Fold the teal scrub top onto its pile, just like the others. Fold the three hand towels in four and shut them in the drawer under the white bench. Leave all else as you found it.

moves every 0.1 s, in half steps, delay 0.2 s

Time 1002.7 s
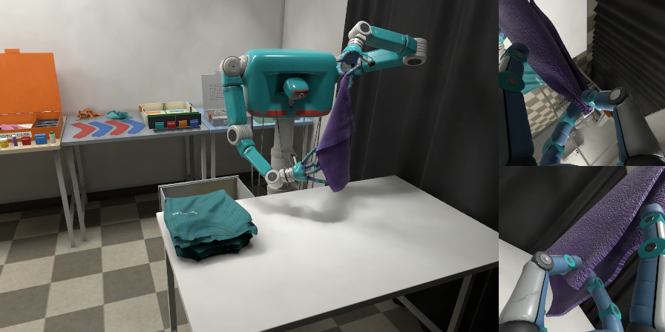C523 R582646607592462489488500401000t500491620i579500620m500504618r420500620e494632663 L595550606467567433582487445001t500508620i576500621m500494619r424500622e680533660

Rr503500501
Rt500517489i498500501m500478482
hold
Rm500477481
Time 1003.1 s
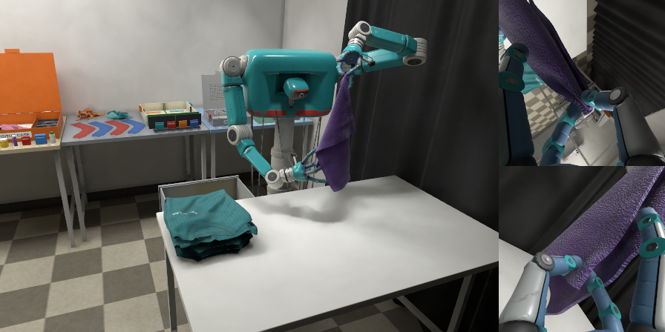C523 R582646607592462489488500401000t500491620i576500622m500504619r425500621e494632663 L595550606467567433582487445001t500508620i576500621m500494619r424500622e680533660

Rt500517488
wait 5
R496496498501498503500 L504498502501496503500
R493494496500496504500 L510500503503490504500
R488494492501496507500 L518502504504484504500
R484492488500494509500 L522506504505478507500
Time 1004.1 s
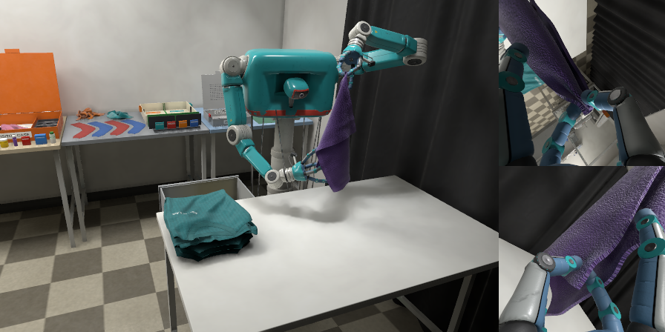C523 R581646606593464490490500401000t500491620i576500622m500504619r425500621e493632663 L597550606469567433585489449001t500508620i576500621m500494619r424500622e680533661

R480490486501490512500 L526508506509474509500
R479488483501490512500 L530510506509472509500
R479488483501490512500 L532510507509470509500
R481486484500488513500 L532512507510470512500
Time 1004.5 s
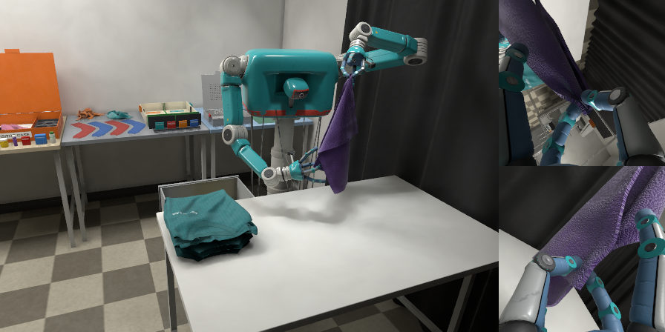C523 R577644602596472496496500400000t500491620i576500622m500504619r425500621e487631659 L603553606477569432594497466001t500508620i576500621m500494619r424500622e682533663

R481486484499486515500 L530512506510470512500
R479486483498486517500 L530514506511468510500
R481486484497484519500 L529514505509468509500
R481484484496482521500 L529514505509470509500t500482487
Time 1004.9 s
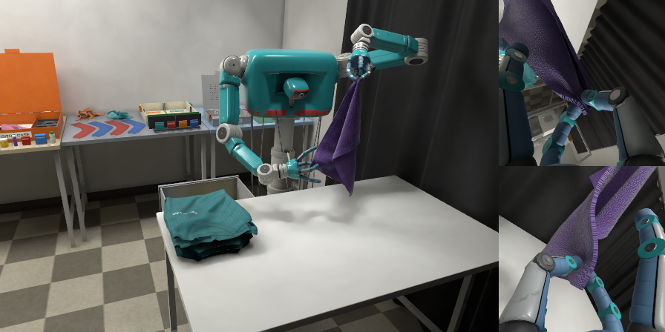C523 R573642599598484506506499400000t500491620i576500622m500504619r425500621e480628652 L610556608487573433599507489001t500508620i576500621m500494619r424500622e684533665

R482484487498482521500 L530516506511470510500
R484484488496482521500 L530518508510470512500
R486484488496482521500 L528520507508470511500
R487482487496482522500 L528520507509470509500e508498511
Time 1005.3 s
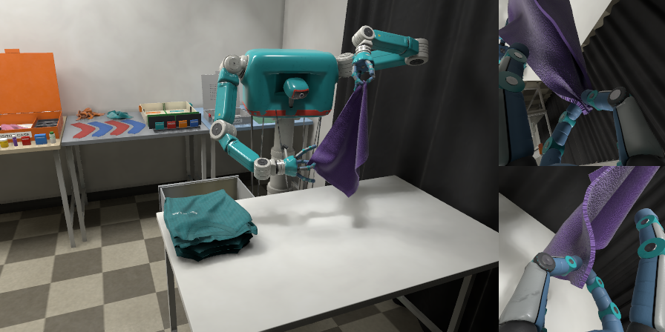C523 R570640596598497518518499402000t500491620i576500622m500504619r425500621e475621642 L616560609495577436599514509001t500508620i576500621m500494619r424500622e685534667

R488482488496484522500 L529520510511470510500
R487482489495488524500 L527520509511470510500
R488482492495490524500 L527524509511470510500
R488482492495490524500 L527524509508468511500
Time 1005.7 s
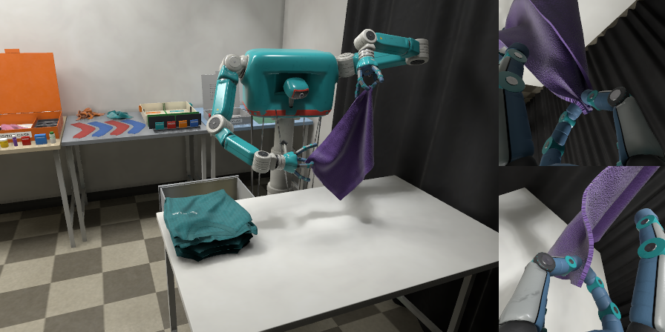C523 R567637593595515529529500404000t500491620i576500622m500504619r425500621e472614633 L622565610503581441593520532001t500509621i576500621m500494619r424500622e686534669

R490484493495490524500e488458465 L527524509508468511500
R492482494496490522500e491456464 L528526512511470510500
R492482494493492523500e493460470 L528526512511470510500
R494482495493494523500e495462475 L526528511508470511500
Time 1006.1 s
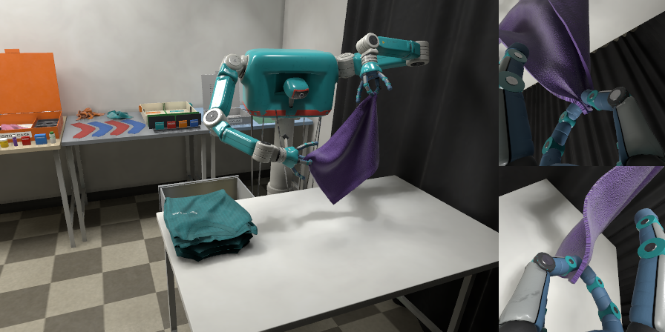C523 R564634591587534535536503407000t500491620i576500622m500504619r425500621e470605626 L629572612510586450579524556001t500509621i576500621m500494619r424500622e688536670

R495480497493496523500 L526528511508470511500
R495482497492496525500 L525530512511470510500
R496482498490496524500 L525530512511470510500
R496482498491498522500 L525532512510470512500
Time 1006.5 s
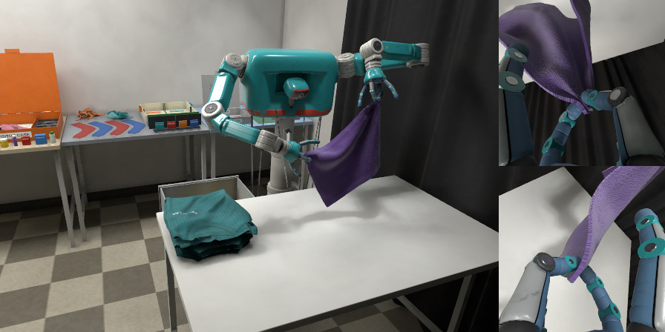C523 R563631590580549535539504408000t500491620i576500622m500504619r425500621e468597620 L634578614513589457565525572001t500509621i576500621m500494619r424500622e689538672

R497484501493498523500 L527532513508470511500
R499482502492498525500 L527532513509470509500
R501482503490500524500 L524534514511470510500
R501484503488500523500 L524536514511468510500
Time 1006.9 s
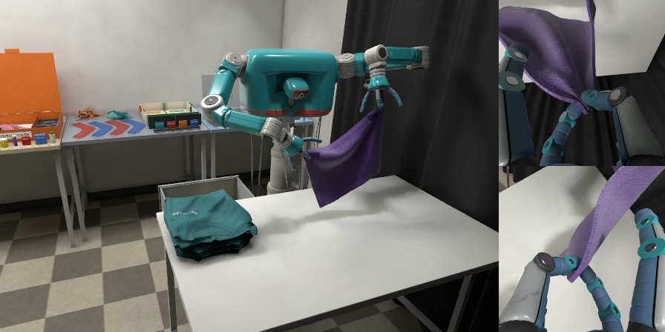C523 R563628590567567532539505408000t500491620i576500622m500504619r425500621e469588616 L640587617514594468543523587001t500509621i576500621m500494619r424500622e691541675

R502484505489500522500 L524536514508470511500
R502482505489502522500 L524536514508470511500
R504482506487502522500 L523538516511470510500
R504482506487502522500 L522538515511470510500
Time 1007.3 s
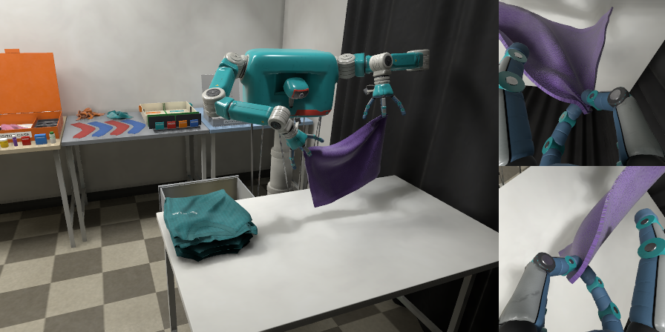C523 R563626590557577527538504407000t500491620i576500622m500504619r425500621e470581612 L645594619513596477523520595001t500509621i576500621m500494619r424500622e693544679

R504484504489502522500 L522538515508470511500
R504484504489500522500 L522538515508470511500
R505482507489500522500 L520538514509472509500
R509482509489500522500e528458489 L520538514509472509500
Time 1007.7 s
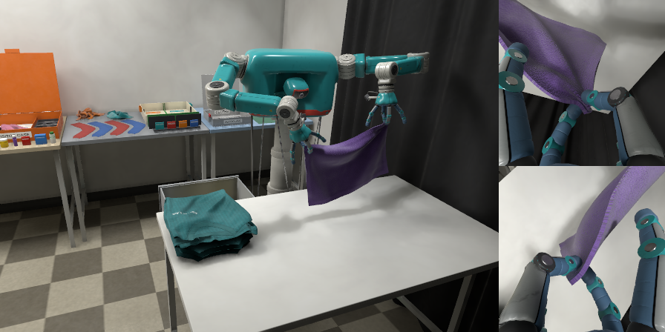C523 R563623590544588519536502407000t500491620i576500622m500504619r425500621e474573610 L649603623510599486499514599001t500509621i576500621m500495619r424500622e695547682

R509484509492500521500 L518540513509472509500
R509484509492500521500 L519540516509470509500
R509486509491500518500 L515536514508474511500
R509486509492500516500 L514530512507478508500
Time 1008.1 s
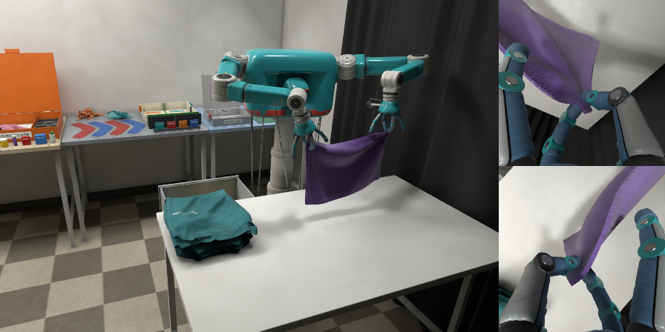C523 R565620592530595512536501407000t500491620i576500622m500504619r425500621e481565608 L653613625505600495477506597001t500509621i576500621m500495619r424500622e696550684

R507488508494500513500 L509522509506484505500
R504492504496500509500 L505514507503488504500
R501494503 L502506505501494503500
L501500503
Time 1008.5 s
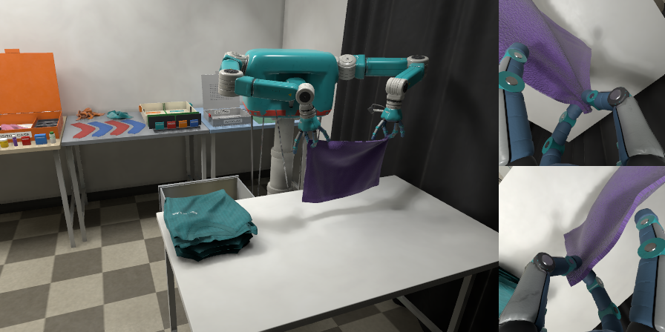C523 R566619593520598508536500407000t500491620i576500622m500504619r425500621e486561607 L656619627500600499464501593001t500509621i576500621m500495619r424500622e696552686

hold
hold
hold
E505508
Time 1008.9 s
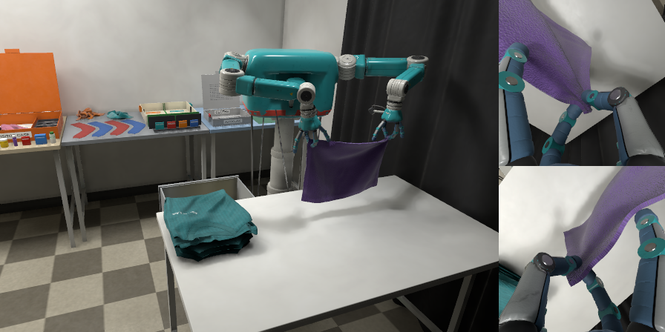C523 R566618593520598508536500407000t500491620i576500622m500504619r425500621e486561607 L656619627500600499464501593001t500509621i576500621m500495619r424500622e696552686

E513522
E518531
E515527
hold
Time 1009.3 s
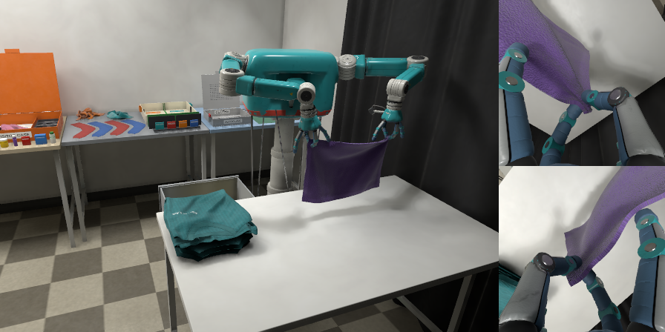C523 R566618593520598508536500407000t500491620i576500622m500504619r425500621e486561607 L656619627500600499464501593001t500509621i576500621m500495619r424500622e697552686

hold
hold
hold
hold
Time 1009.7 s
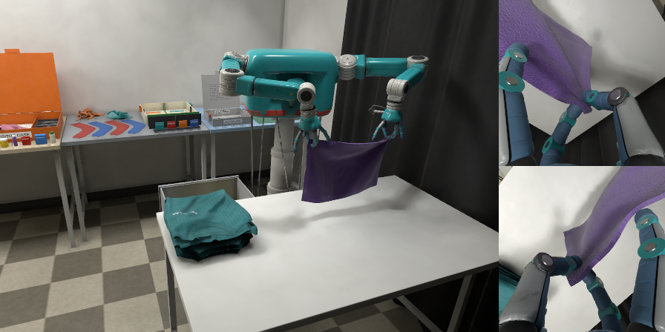C523 R566618593520598508536500407000t500491620i576500622m500504619r425500621e486561607 L656619627500600499464501593001t500509621i576500621m500495619r424500622e696552686

hold
hold
hold
hold
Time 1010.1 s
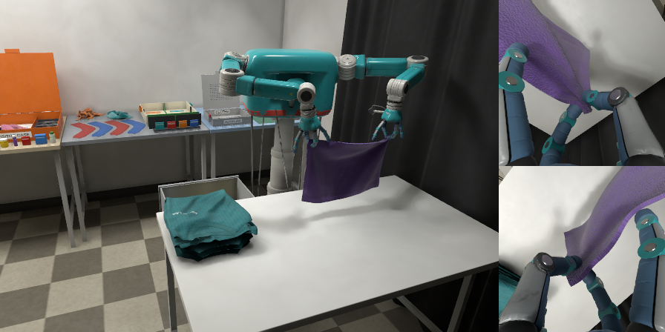C523 R566618593520598508536500407000t500491620i576500622m500504619r425500621e486561607 L656619627500600499464501593001t500509621i576500621m500495619r424500622e696552686

hold
hold
hold
hold
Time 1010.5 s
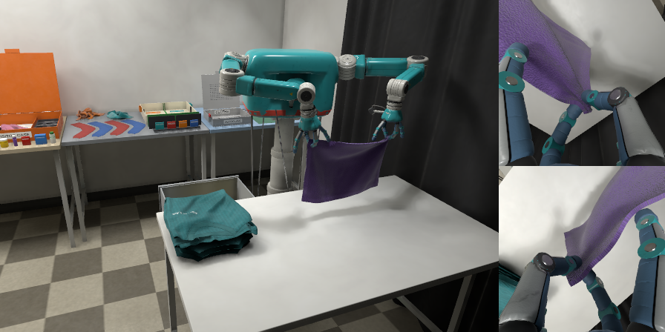C523 R566618593520598508536500407000t500491620i576500622m500504619r425500621e486561607 L656619627500600499464501593001t500509621i576500621m500495619r424500622e696552686

hold
hold
hold
hold
hold
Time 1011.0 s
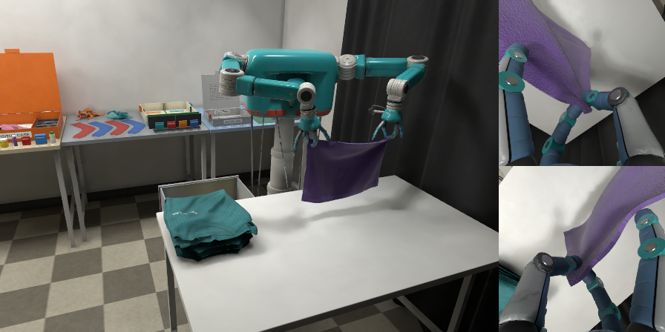C523 R566618593520598508536500407000t500491620i576500622m500504619r425500621e486561607 L656619627500600499464501593001t500509621i576500621m500495619r424500622e696552686

hold
R499498502
R499502502 L499502502
R501508503 L499506502
R501514503 L501512503
R499518502498500499500 L501516503
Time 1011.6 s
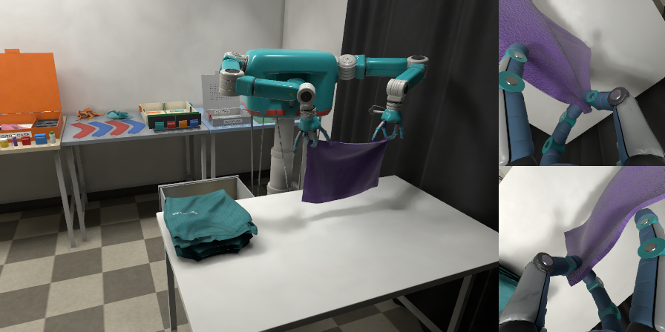C523 R566619593520598508536500407000t500491620i576500622m500504619r425500621e486562607 L656620627500600499464501593001t500509621i576500621m500495619r424500622e696552686

R498524503 L499522502498500499500
R498528503 L499524502e499506495
R501528503497500501500 L498526503
R501528503 L500528504498498499500
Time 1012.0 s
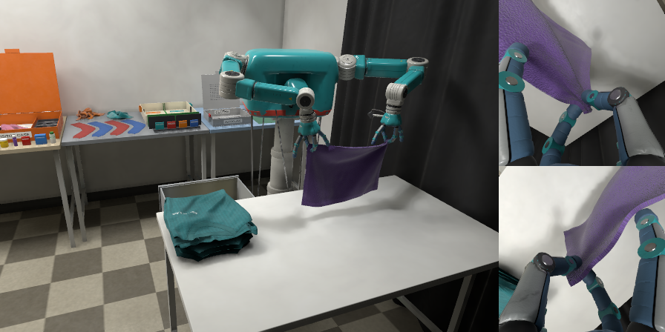C523 R566626593520598507536499407000t500491620i576500622m500504619r425500621e486565608 L656625627500600499464501593001t500509621i576500621m500495619r424500622e696554685

R500528504 L500528504
R498526503 L498526503
R496528507 L497526505
R496526511503500499500 L496526511502500501500
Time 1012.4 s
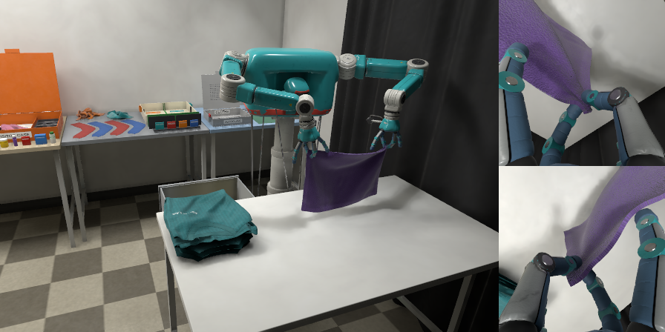C523 R566631593520598506536498407000t500491620i576500622m500504619r425500621e487568608 L656631628501600498464502593001t500509621i576500621m500495619r424500622e696557685

R496524514 L496526514
R495524516502500501500 L495524516502500501500
R493522519503500502500 L493520519503500502500
R492518521505500503500 L491518523505500503500
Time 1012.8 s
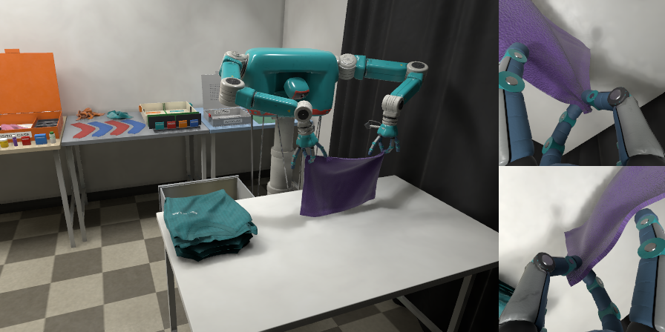C523 R565638596520598507536500407000t500491620i576500622m500504619r425500621e486572609 L655637630500600499464501593001t500509621i576500621m500495619r424500622e696560685

R490516524505498503500 L490516524505500503500
R491514527504498505500 L489514526506500501500
R489512526504500505500 L491512527506500501500
R491510527507500504500 L491512527507500504500
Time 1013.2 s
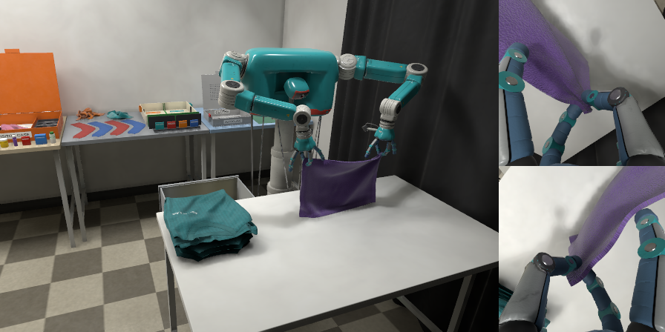C523 R563642601517598511536504407000t500491620i576500622m500504619r425500621e486574610 L653642635499600504464496593001t500509621i576500621m500495619r424500622e696562685

R489512526507500504500 L491512527507500504500
R491514527505498503500 L489514526506500501500
R491514527505498503500 L490514524506500501500
R490514524507500504500 L490514524508500502500
